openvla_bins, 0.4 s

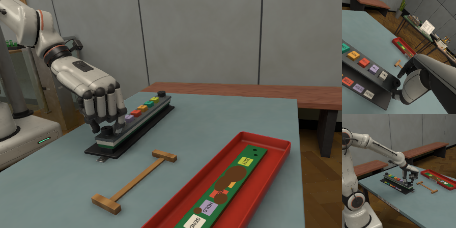R -171 35 644, 9 93 37, 92 7 -39, 27, tips 22 33 177, 22 100 178, 9 63 95, -14 59 84, -31 57 76. Base. Camera 1182, -9 -92 -37

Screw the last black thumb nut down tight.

110 132 122 127 123 126 53 128 128 128 128 128 128 128 127 133 128 127 134 129 127 132 128 128 128
